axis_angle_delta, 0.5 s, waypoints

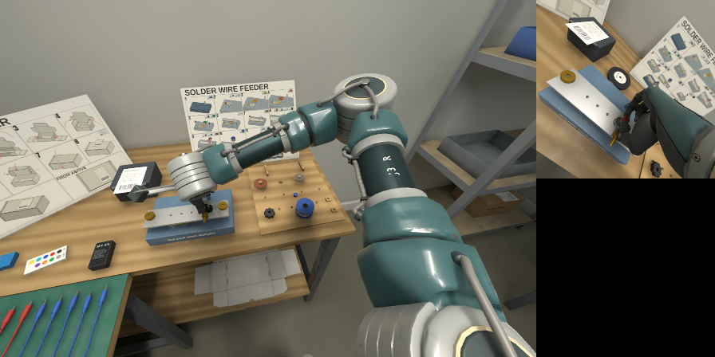R 529 -74 97, 0 0 -100, 98 -19 0, 2, tips 18 34 106, 19 57 108, 6 45 63, -10 42 57, -22 42 51. Base. Head -31 44. Camera 124 -45 551, 61 -37 -70, -52 -86 0

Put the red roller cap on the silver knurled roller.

position: -0.1 0.1 -1.0; gripper: 0.0; thumb: 0.1 0.4 -0.2; index: 0.1 -0.5 -0.3; middle: 0.0 0.0 0.0; ring: 0.0 0.0 0.0; little: 0.1 -0.1 0.1
base: 0.0 0.0 0.0
head: 0.1 0.0
